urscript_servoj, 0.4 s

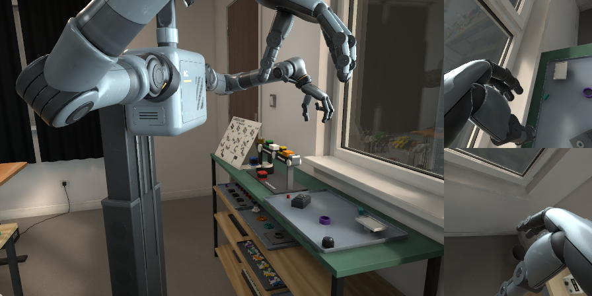R joints -1 81 40 103 -102 95 -165, 457 -441 523, 0 0 -100, 98 -18 0, 96, tips 17 -13 122, 29 106 123, 6 107 125, -18 107 121. L joints -3 83 8 129 74 -65 20, 503 334 363, -1 4 -100, -94 33 2, 52, tips 17 -13 124, 27 -81 124, 6 -81 125, -13 -41 66. Torso joints 806. Base. Camera 465 -928 515, -25 94 -21, 97 26 -2
servoj([-0.0119, 1.4219, 0.7038, 1.7949, -1.7795, 1.6538, -2.8801]) # right
rq_move(0) # right
set_thumb([0.017, -0.013, 0.122]) # right
set_index([0.029, 0.106, 0.123]) # right
set_middle([0.006, 0.107, 0.125]) # right
set_ring([-0.018, 0.107, 0.121]) # right
servoj([-0.0565, 1.4409, 0.1466, 2.2598, 1.2974, -1.1412, 0.3422]) # left
rq_move(116) # left
set_thumb([0.017, -0.013, 0.124]) # left
set_index([0.027, -0.081, 0.124]) # left
set_middle([0.006, -0.081, 0.125]) # left
set_ring([-0.013, -0.041, 0.066]) # left
set_torso([0.806])
set_base([0.000, 0.000, 0.0000])

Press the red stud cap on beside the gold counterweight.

servoj([-0.0097, 1.4248, 0.7071, 1.7913, -1.7764, 1.6580, -2.8819]) # right
servoj([-0.0199, 1.4569, 0.0929, 2.3203, 1.2913, -1.1112, 0.4257]) # left
set_middle([0.006, -0.082, 0.124]) # left
set_torso([0.804])
set_base([0.000, 0.000, -0.0001])
